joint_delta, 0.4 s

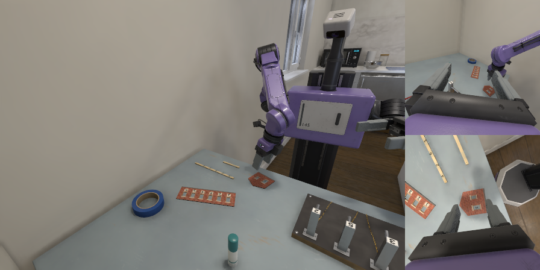R joints 151 3 22 102 -6 -76 -14, 469 -174 88, -9 -24 -97, -94 35 0, 60. L joints 142 72 48 123 10 -20 104, 511 120 289, 48 -87 -7, -88 -48 -1, 94. Torso joints 614. Camera 1126 -15 514, -76 -50 -41, -53 84 -5

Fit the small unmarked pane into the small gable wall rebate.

R504498504494510487503500
